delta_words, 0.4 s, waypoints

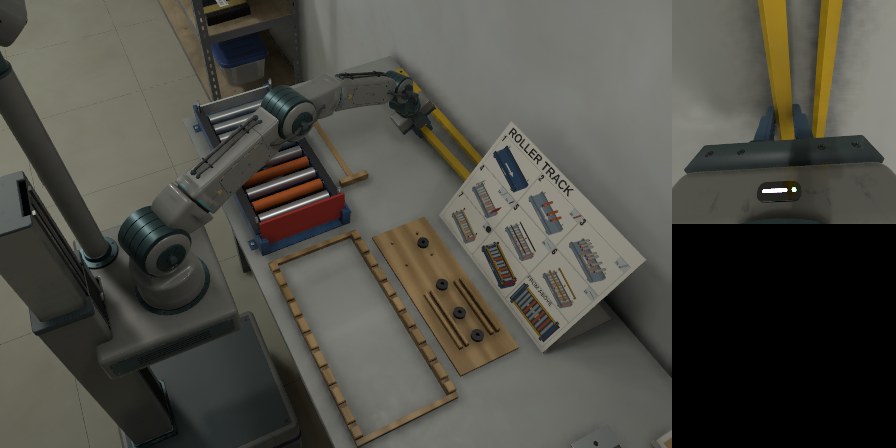R 245 1141 1215, 44 87 23, 76 -50 41, 23. Base. Camera 1967, 0 79 61, 100 0 0

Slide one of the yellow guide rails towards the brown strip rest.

R left 39 up 2 near 21 tipaway 0 close 13 B500500500
